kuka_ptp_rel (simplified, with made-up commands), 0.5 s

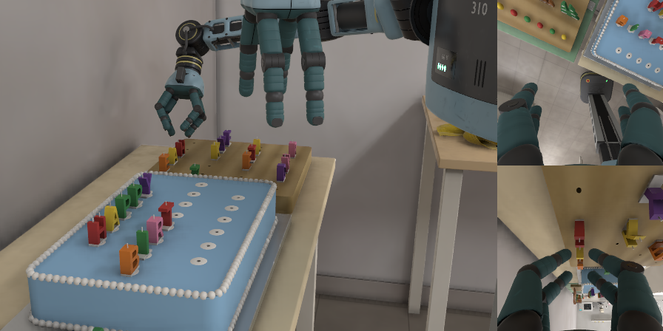R joints 64 72 -72 48 -55 83 -8, 485 -524 959, 24 54 -81, -92 40 0, 22, tips 18 -19 131, 19 19 131, -19 19 131, -19 -19 131. L joints 130 50 -109 100 -64 98 -42, 452 223 1185, 0 0 -100, 0 -100 0, 112, tips 19 66 131, 19 -66 131, -19 -66 131, -19 66 131. Torso joints 747. Base. Camera 603 815 1314, -19 -93 -31, -98 20 1

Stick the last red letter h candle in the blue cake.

R: PTP_REL {A1 -2.29, A2 -2.48, A3 -0.06, A4 -3.70, A5 0.92, A6 -1.21, A7 -2.87}
R: GRIP(12.4)
R: SET_thumb({thumb_x 0.0, thumb_y 4.2, thumb_z -0.1})
R: SET_index({index_x 0.0, index_y -5.1, index_z 0.0})
R: SET_middle({middle_x 0.0, middle_y -3.4, middle_z -0.2})
R: SET_ring({ring_x 0.0, ring_y 5.5, ring_z 0.4})
L: PTP_REL {A1 0.03, A2 0.06, A3 0.00, A4 0.07, A5 0.00, A6 0.00, A7 0.02}
